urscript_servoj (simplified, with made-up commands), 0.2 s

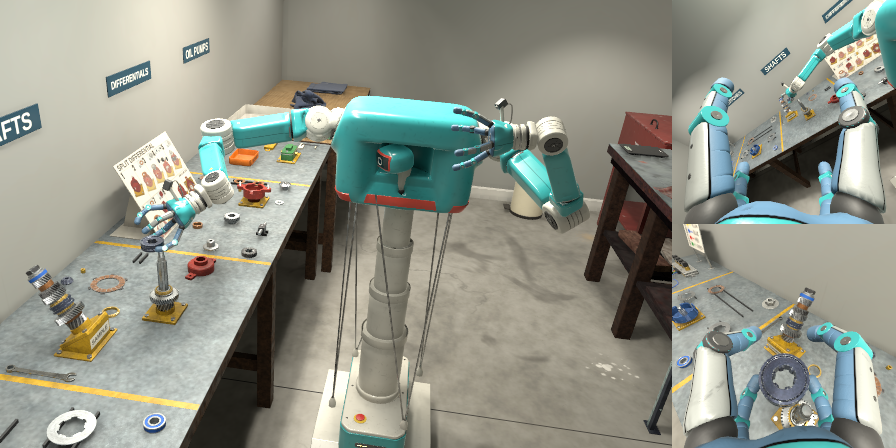R joints 31 79 -39 99 15 -69 -135, 537 -624 274, 62 -66 -43, -72 -25 -64, 73, tips 0 -40 123, 41 0 123, 0 46 123, -46 0 123. L joints 54 41 -3 108 -66 71 -104, 417 115 566, 2 -99 -14, -99 -4 12, 126, tips 0 73 123, 73 0 123, 0 -73 123, -73 0 123. Torso joints 559. Base. Camera 1769 -5 957, -90 -10 -43, -14 99 6
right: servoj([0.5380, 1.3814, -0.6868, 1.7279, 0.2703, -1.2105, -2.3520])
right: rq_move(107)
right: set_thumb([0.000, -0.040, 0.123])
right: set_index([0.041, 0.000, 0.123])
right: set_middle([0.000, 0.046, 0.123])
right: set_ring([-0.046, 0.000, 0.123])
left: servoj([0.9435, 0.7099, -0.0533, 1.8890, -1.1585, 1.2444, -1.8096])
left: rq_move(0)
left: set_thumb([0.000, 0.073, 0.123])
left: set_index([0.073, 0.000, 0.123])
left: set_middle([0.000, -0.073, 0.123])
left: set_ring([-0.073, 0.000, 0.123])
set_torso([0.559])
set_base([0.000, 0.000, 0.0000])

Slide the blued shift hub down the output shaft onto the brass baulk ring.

right: servoj([0.5375, 1.3835, -0.6856, 1.7314, 0.2718, -1.2125, -2.3518])
right: rq_move(137)
right: set_thumb([0.000, -0.041, 0.123])
right: set_middle([0.000, 0.005, 0.109])
right: set_ring([-0.005, 0.000, 0.109])
left: servoj([0.9426, 0.7106, -0.0523, 1.8910, -1.1579, 1.2443, -1.8088])
set_base([-0.004, 0.000, 0.0006])
